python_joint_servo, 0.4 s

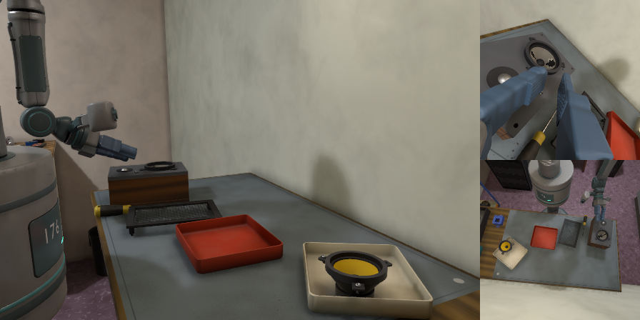R joints -87 50 132 -116 66 -20, 255 452 956, 84 35 -42, 50 -80 33, 20. Torso joints 280. Base. Camera 365 -644 1140, 18 96 -19, 98 -19 -2
arm.servo_j([-1.523, 0.870, 2.304, -2.030, 1.151, -0.344])
arm.gripper.move(0.020)
torso.move(0.280)
base.move(0.000, 0.000, 0.000)

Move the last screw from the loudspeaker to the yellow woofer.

arm.servo_j([-1.591, 1.098, 2.221, -1.957, 1.512, 0.070])
